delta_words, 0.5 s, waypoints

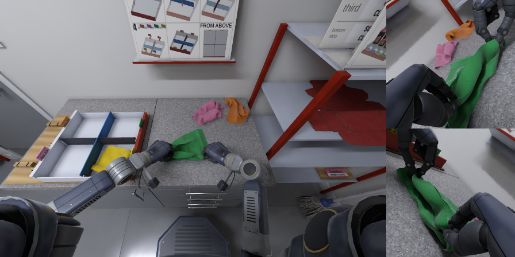R 62 591 296, -25 93 28, -61 -38 70, 0, tips 16 46 121, 17 57 125, 5 48 122, -10 43 56, -22 41 51. L -105 591 305, 23 93 29, -57 37 -74, 0, tips 15 -47 121, 18 -58 125, 3 -51 122, -10 -43 56, -22 -42 51. Base. Head 0 52. Camera 635, 0 79 61, 100 0 0

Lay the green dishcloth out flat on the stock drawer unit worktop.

R away 1t504527485i503481492m500491494r500500500l500500500 L left 12 down 12 near 4 tipnear 1 tipleft 1t505473484i502520492m502510494r500500500l500500500 B500500500
